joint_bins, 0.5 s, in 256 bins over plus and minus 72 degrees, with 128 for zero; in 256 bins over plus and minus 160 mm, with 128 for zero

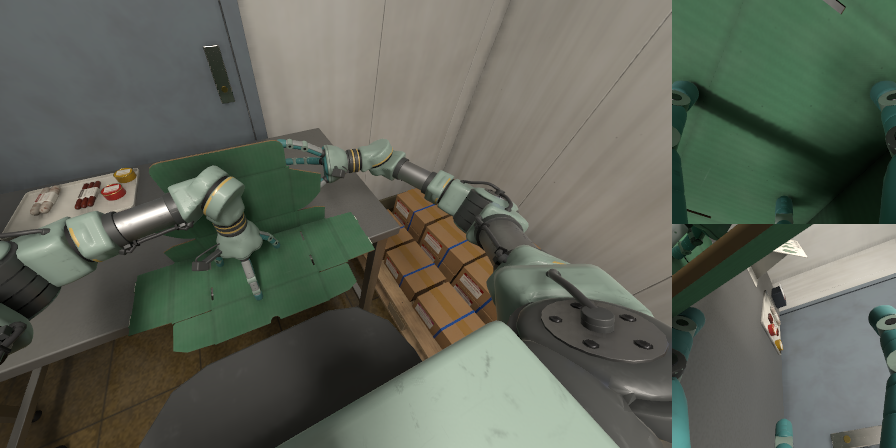R joints 55 44 -54 77 -48 60 129, 608 -140 164, 26 96 -4, 74 -17 65, 142, tips 0 -78 148, 71 41 147, -71 41 147. L joints 80 16 -89 97 -135 109 104, 473 19 14, 1 0 -100, 53 85 0, 142, tips 0 83 146, 71 -41 146, -71 -41 146. Torso joints 295. Base. Camera 95 -34 528, 60 -28 -75, -42 -91 0

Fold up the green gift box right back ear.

127 127 135 119 128 114 134 255 128 125 126 128 128 128 128 128 128 128 128 128 128 128 128 128 241 128 127 129 128 127 128 128 128 128 128 128 128 128
